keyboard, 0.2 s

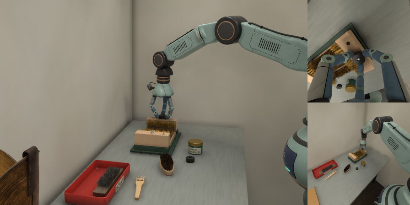R 46 432 1529, 0 100 -1, 98 0 22, 32, tips 0 -24 146, 23 6 146, -18 16 146. Base. Camera 529, 0 24 97, 100 -1 0

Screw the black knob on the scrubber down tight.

> r2 z21 thumb 0 -8 0 index 5 8 0 middle -9 1 0
